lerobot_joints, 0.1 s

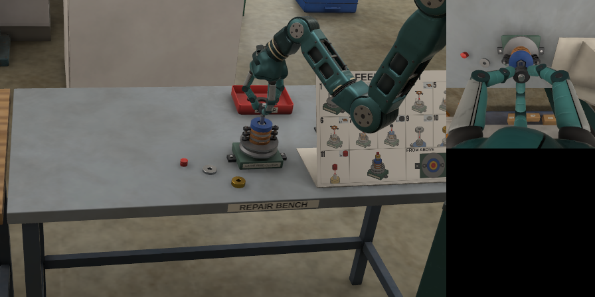R joints 10 10 113 17 -87 158, 475 -36 165, 0 0 -100, -96 -29 0, 23, tips 0 -19 151, 19 11 152, -15 9 151. Torso joints 825. Base. Camera -338 1473 1087, 44 -72 -53, -82 -57 9
{"j1.pos": 9.6, "j2.pos": 10.4, "j3.pos": 113.4, "j4.pos": 16.6, "j5.pos": -87.2, "j6.pos": 158.0, "grip.pos": 15, "thumb_x.pos": 0.0, "thumb_y.pos": -19.4, "thumb_z.pos": 151.4, "index_x.pos": 18.9, "index_y.pos": 10.9, "index_z.pos": 151.8, "middle_x.pos": -15.2, "middle_y.pos": 8.7, "middle_z.pos": 151.5, "t1.pos": 825.2, "forward.pos": 0.0, "left.pos": 0.0, "turn_left.pos": 0.0}

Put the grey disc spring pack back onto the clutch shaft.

{"j1.pos": 9.5, "j2.pos": 9.3, "j3.pos": 111.5, "j4.pos": 16.6, "j5.pos": -84.3, "j6.pos": 157.3, "grip.pos": 5, "thumb_x.pos": 1.0, "thumb_y.pos": 3.6, "thumb_z.pos": 138.4, "index_x.pos": -13.0, "index_y.pos": -9.1, "index_z.pos": 127.8, "middle_x.pos": 13.9, "middle_y.pos": -4.3, "middle_z.pos": 132.4, "t1.pos": 825.2, "forward.pos": 0.0, "left.pos": 0.0, "turn_left.pos": 0.0}
